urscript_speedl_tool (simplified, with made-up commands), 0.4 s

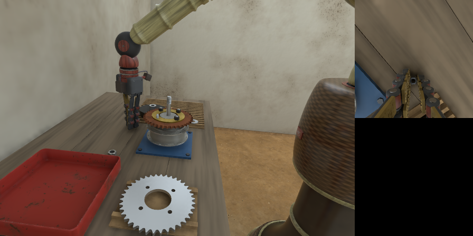R -156 332 692, 0 100 0, -76 0 65, 13. Camera 356, 2 40 92, 100 -6 0

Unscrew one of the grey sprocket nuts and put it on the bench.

speedl(in_tool([-0.001, 0.002, 0.001, 0.00, 0.00, 0.00]), a=5)
rq_move(201)
